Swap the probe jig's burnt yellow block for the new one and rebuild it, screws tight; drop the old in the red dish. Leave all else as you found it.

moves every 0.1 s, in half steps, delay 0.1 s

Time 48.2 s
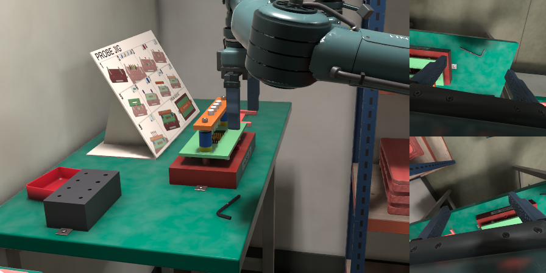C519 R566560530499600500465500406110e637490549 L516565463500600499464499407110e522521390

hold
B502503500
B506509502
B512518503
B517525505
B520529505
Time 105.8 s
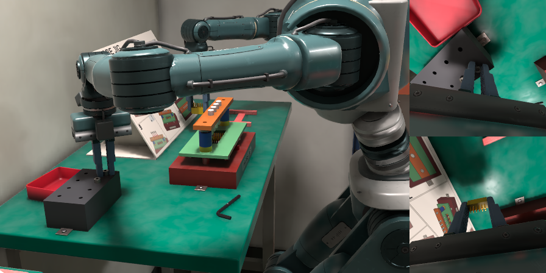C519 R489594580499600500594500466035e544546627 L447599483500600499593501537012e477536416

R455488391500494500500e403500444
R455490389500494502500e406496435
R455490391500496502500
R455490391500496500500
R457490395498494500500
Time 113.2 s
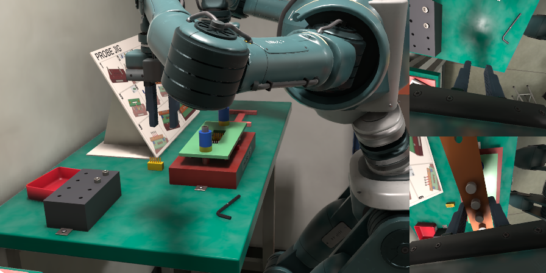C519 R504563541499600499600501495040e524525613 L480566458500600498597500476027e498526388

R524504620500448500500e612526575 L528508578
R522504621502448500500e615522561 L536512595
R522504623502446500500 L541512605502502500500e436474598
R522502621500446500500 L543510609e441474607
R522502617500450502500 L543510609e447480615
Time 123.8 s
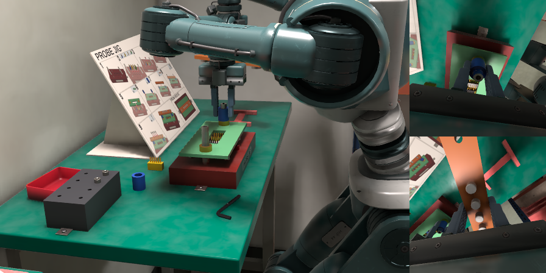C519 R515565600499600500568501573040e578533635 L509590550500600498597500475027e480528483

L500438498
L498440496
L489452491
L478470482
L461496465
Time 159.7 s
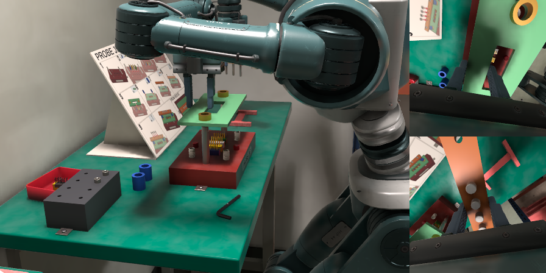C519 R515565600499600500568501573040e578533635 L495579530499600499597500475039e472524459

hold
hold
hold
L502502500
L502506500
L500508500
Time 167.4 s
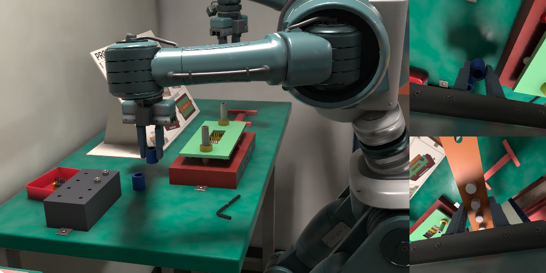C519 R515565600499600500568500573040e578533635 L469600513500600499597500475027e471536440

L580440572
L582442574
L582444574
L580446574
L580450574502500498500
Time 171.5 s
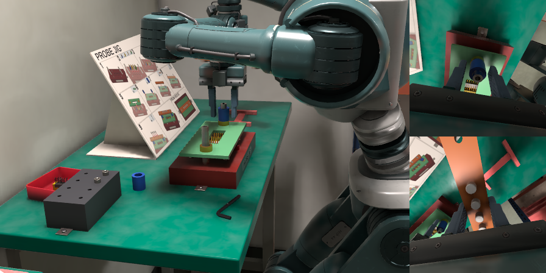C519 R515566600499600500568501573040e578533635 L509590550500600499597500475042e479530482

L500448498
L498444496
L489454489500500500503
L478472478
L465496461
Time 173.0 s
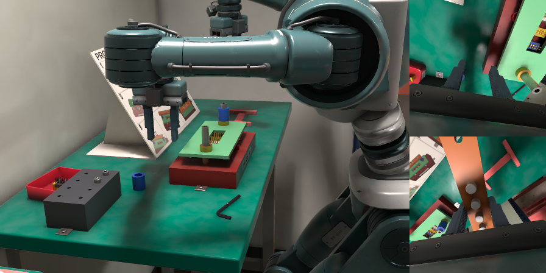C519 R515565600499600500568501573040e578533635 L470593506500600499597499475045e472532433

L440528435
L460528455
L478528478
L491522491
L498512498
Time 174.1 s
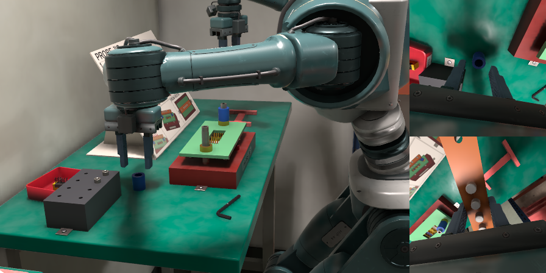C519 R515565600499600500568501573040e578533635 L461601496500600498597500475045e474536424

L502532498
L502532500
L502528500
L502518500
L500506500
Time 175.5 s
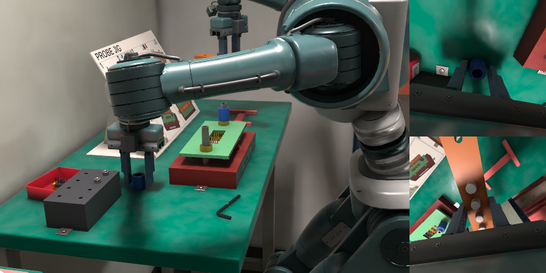C519 R515565600499600500568501573040e578533635 L461610496500600498597500475034e474541424

hold
hold
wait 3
L502476500
L508452501
L529434508e498462498
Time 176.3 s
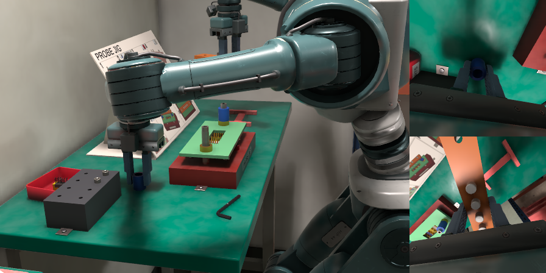C519 R515566600499600500568501573040e578533635 L461609496500600498597499475027e474540424

L551428512
L565420515
L574416518
L576418518
L576426518502500498500
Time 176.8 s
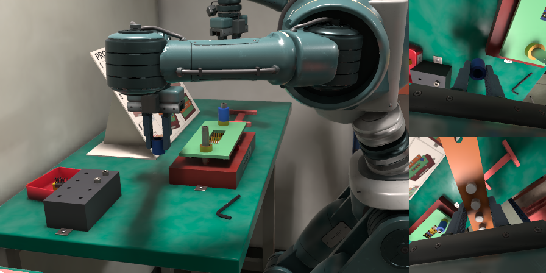C519 R515565600499600500568501573040e578534635 L475589499499600498597500475027e474530425

L572444516
L567460515
L561478515
L551492514
L533508507
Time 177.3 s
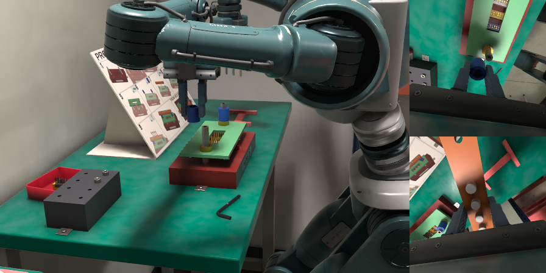C519 R515565600499600500568501573040e578534635 L493575503499600499597500475027e473522432

L516518503e499498510
L506516500e498502500
Le500500500
hold
hold
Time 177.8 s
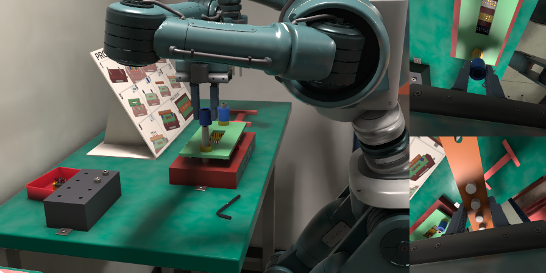C519 R515566600499600500568501573040e578533635 L498578504500600499597500475027e473522434

hold
L498504502
L496508502
L498510500
L500510500
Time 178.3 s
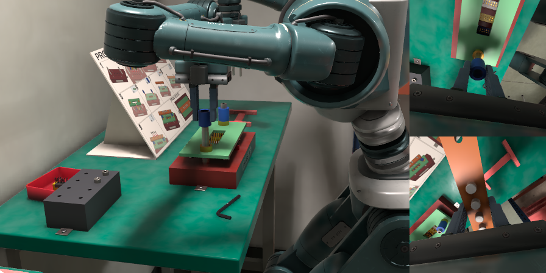C519 R515566600499600500568501573040e578533635 L497579504500600499597500475027e472522434

L500510500
L500510500
L500510500
L500510500
L500510500
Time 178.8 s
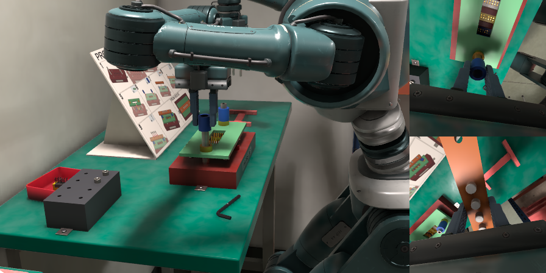C519 R515565600499600500568501573040e578533635 L497581504500600499597500475027e472524435

L502510500
hold
L500502500
hold
hold
L500514500
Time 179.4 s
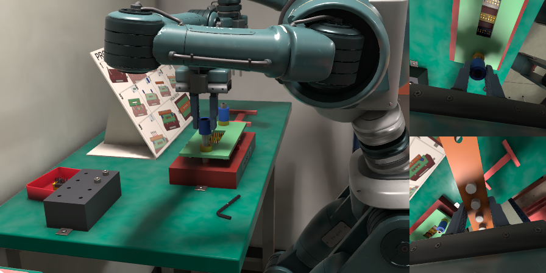C519 R515565600499600500568501573040e578533635 L497583504500600499597500475027e472525435

L500526500
L500532498
L500530498
L500520500
hold
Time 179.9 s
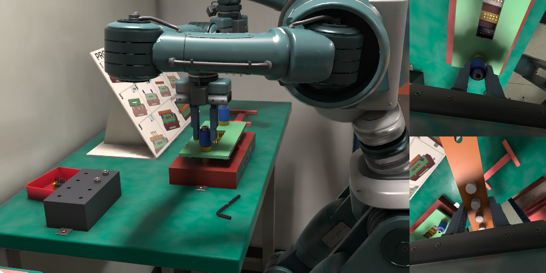C519 R515565600499600500568501573040e578533635 L497590504500600499597500475027e472528435

L500500500
hold
L500500500500500500515
hold
hold
hold
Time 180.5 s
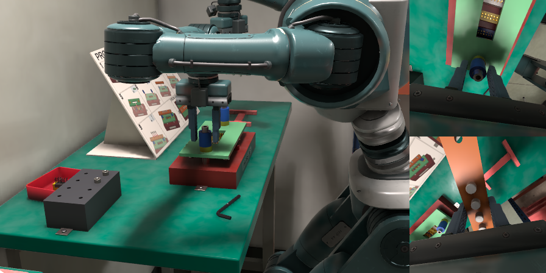C519 R515566600499600500568501573040e578533635 L497590504500600499597500475042e472529435

L500496500
L500476500
R500498496500502500500 L500452500
R496498476500512500500 L500440498
R492498450500526500500 L497440492500496500482
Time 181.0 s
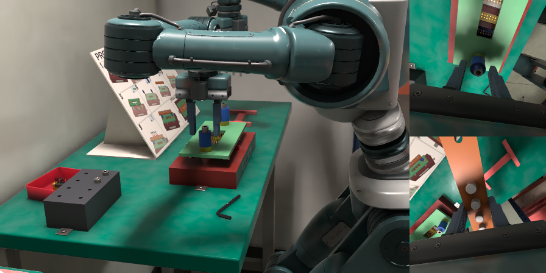C519 R515565600499600500568501573040e578533635 L497585504500600499597500475042e472526435

R486496423500540500500 L492452477500474500500
R484496403500552500500 L485466463500450500500
R483496393500558500500e402486484 L480478447500432500500e519482438
R481498389500560500500e393480473 L477486438500420500500e526482426
R481496387500562500500e389478463 L474488432500414500500
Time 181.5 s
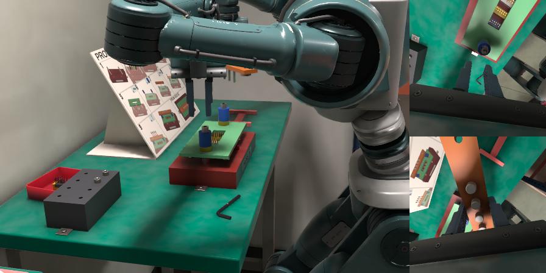C519 R511565579499600500591501542040e559532633 L495574497500600499600501508024e475520425

R481496387498562500500e390478451 L474488432500414500500
R481496389498562500500e395476442 L474488432498416500500
R481500389498560498500e398476430 L475488434498416500500
R479504391500544500500e405476423 L475486434500416500500
R478510397500524500500 L474486432500416502500
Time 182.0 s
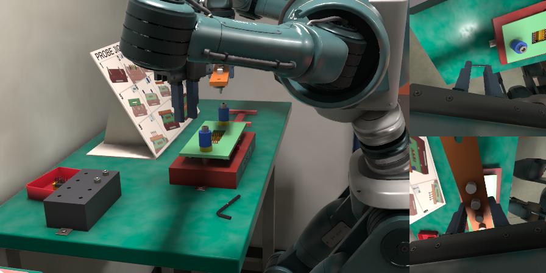C519 R506565545500600500599500483040e525524614 L488570477500600499558501581024e487519401

R479518417498510500500 L474488432500414502500
R485528443 L475488436500418500500
R491538469 L477488444498428500500
R495544486 L482490451498440500500
R498546496 L490494473500464500500
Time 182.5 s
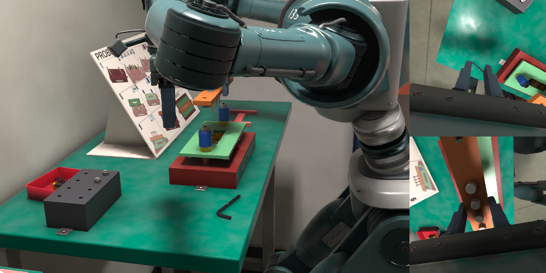C519 R502571529500600500597500476040e515526603 L482567462500600499494501600024e497521390

R500542500
R502526502 L500500500
hold
R500498500
hold
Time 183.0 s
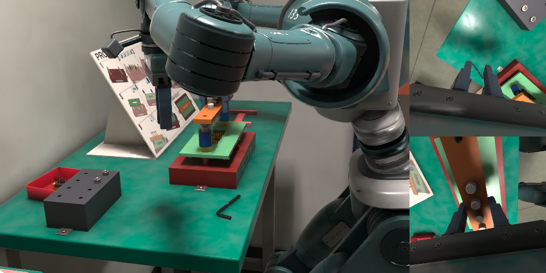C519 R502580528499600499597500476040e515531603 L481566458500600499479501598024e500522387

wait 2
R500502500
R500504500
R500506500
R500508500
R502508500
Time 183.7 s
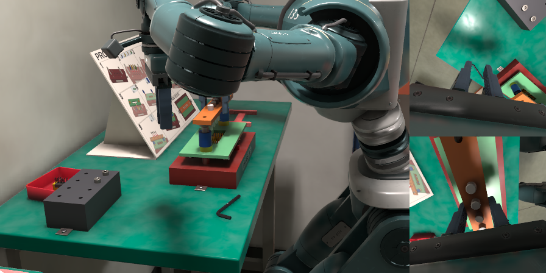C519 R502580528499600499597500476040e515531603 L481566458500600499479501598024e500522387

R502508500
R500508500
R500508500
R500504500
hold
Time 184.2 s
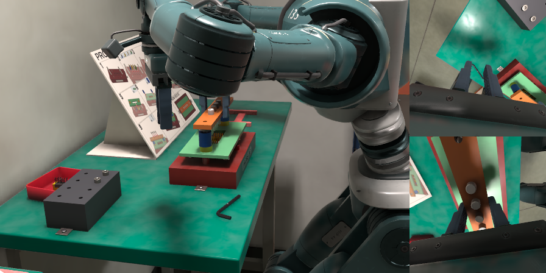C519 R502583528499600499597500476040e515533603 L481566458500600499479501598024e500522387

R500500500500500500500
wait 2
R500502500500500500512 L500478500
R500498500 L498460502500500500503
R500478500 L491468509
R500454500500500500472 L481490516500498500500
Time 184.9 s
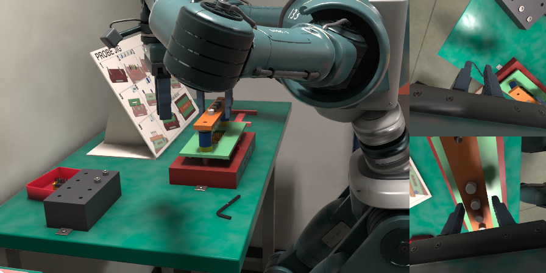C519 R502582528499600500597500476052e514533603 L480561459500600499479501598027e499521388

R500446506 L468518525500496500500
R501450514500496500500 L455542534500494500500e468500531
R505466534500484500500 L439560543500494500500e459502543
R508480553500470500500 L430570550500494502500
R514490579500458500500e562502567 L428576554500492502500
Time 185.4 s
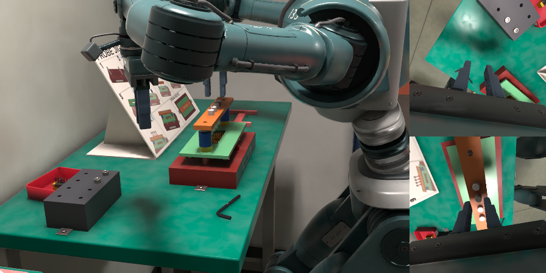C519 R503570535499600500599501487024e519527608 L467572468500600499474502597027e489521398

R518492597500448500500 L428576554500492502500
R521492609500444500500 L430574552500492502500
R521492611500442500500 L436570547500494502500
R521492611502442500500 L449560538500496502500
R521492613502442500500 L464552527500496502500
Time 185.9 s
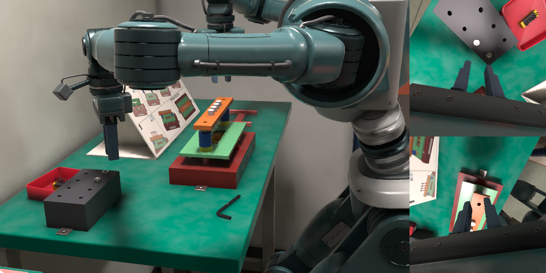C519 R508568561499600499595501532024e539530625 L450589480500600498468502595027e479526411

R521492611500440500500 L481546514
R521492611500440500500 L492542505
R521492605502444500500 L498526502
R518494597502450500500
R512496577502460500500
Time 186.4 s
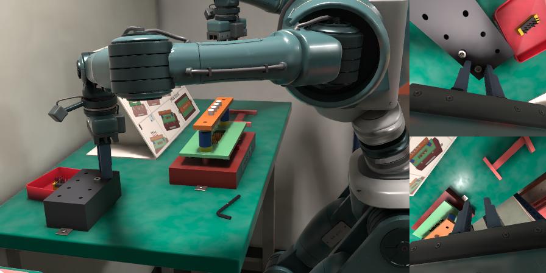C519 R513566590499600499566501575024e568533635 L447599483500600498467502594026e477531417

R508498553500470500500
R504498526500484500500
R501498508
hold
hold
hold
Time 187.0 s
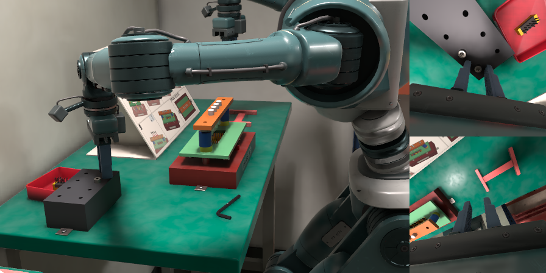C519 R515565600500600500552501586024e578534635 L447599483499600498467501594027e477531417

hold
L500500500500500500473
hold
hold
hold
hold
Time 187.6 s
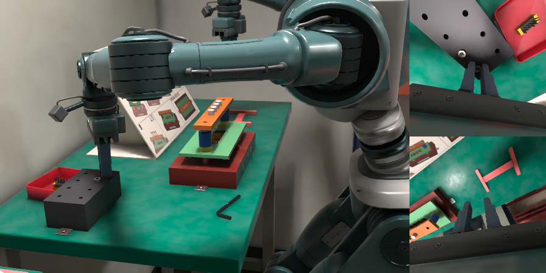C519 R515566600499600500552501586024e578534635 L447599483499600498467501594012e477531417

hold
L498498500
L498496500
hold
L500498500
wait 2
L502474500
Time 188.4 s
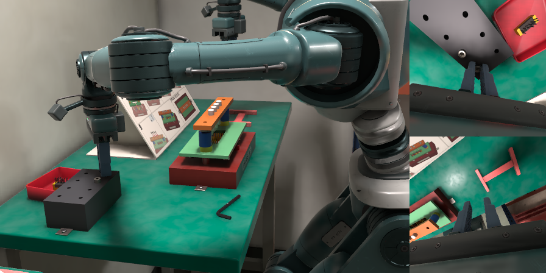C519 R515565600499600500552501586024e578534635 L446598483499600498467501594011e477531417

L504450504
L513444515
L526452528500500498500e497472514
L546462550e492474529
L566468571e487478543
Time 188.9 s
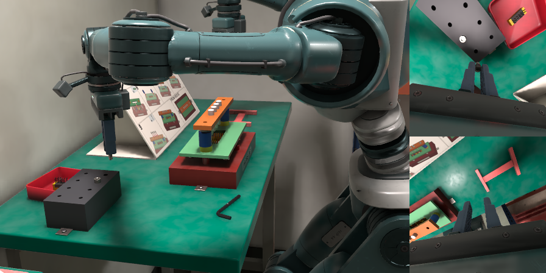C519 R515566600500600500552501586024e578534635 L450587487500600498467501594011e477526418

L577472584e485478559
L582470590502500500500
L586472591
L586472589
L586472589
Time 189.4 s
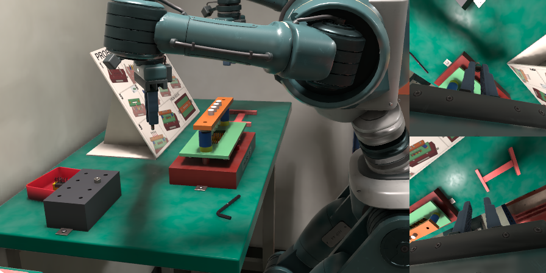C519 R515566600500600500552501586024e578534635 L471579510499600498467501594011e473520434

L586470589502500498500
L586470589
L583470587
L575476578
L564480565
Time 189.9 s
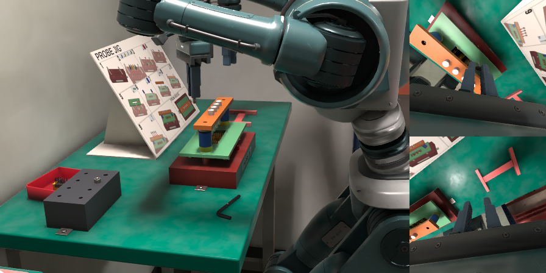C519 R515566600500600500552501586024e578534635 L494571534500600498467501594011e474514460

L548488550
L537494539
L539502541500500498500
L544508545
L533518533
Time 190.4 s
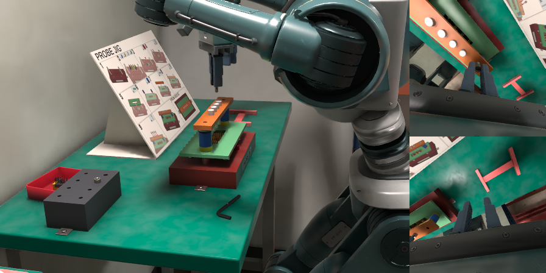C519 R515565600500600500552501586024e578534635 L506570547500600498467502594011e480512476

L515524517
L502516506
L500506502
hold
hold
L500500498
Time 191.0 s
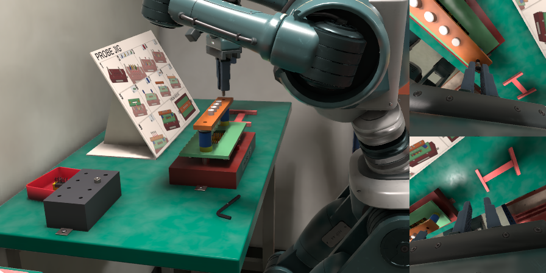C519 R515566600499600500552501586024e578534635 L509573551500600498467502594011e482514482

L500504498
L498508498
L498510500
L500510500
L500510500
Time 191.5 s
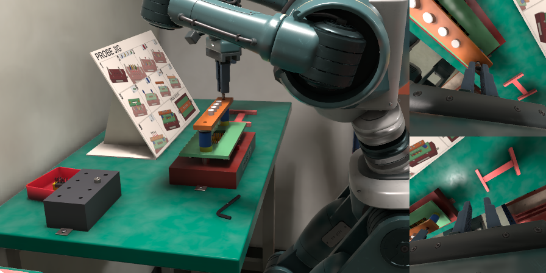C519 R515566600499600500552501586024e578534635 L509575550500600498467502594011e482515482

L500510500
L500510500
L500508500
L500508500
L500510500
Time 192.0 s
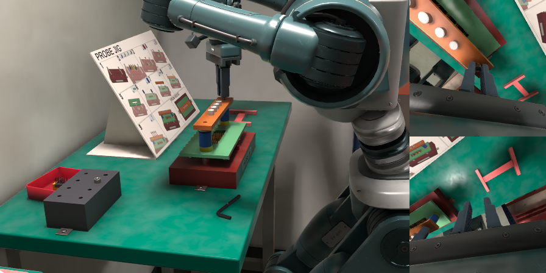C519 R515566600499600500552501586024e578534635 L509577550500600498467502594011e481516482

hold
L500500500
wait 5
L500500500500500500514
hold
hold
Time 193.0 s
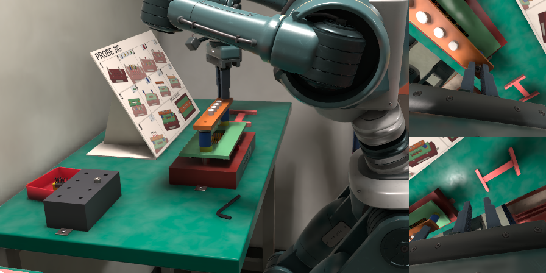C519 R515566600499600500552501586024e578534635 L509578550500600498467502594016e481516482

hold
hold
L500486500
L500464498
L491456489
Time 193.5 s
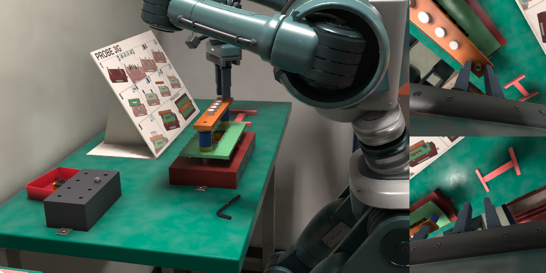C519 R515566600499600500552501586024e578534635 L509576550500600498467502594025e481516482

L478468478500498500500
L460488457500496500500
L442506434500496500500
L429516420500494500500
L423520412500494500500
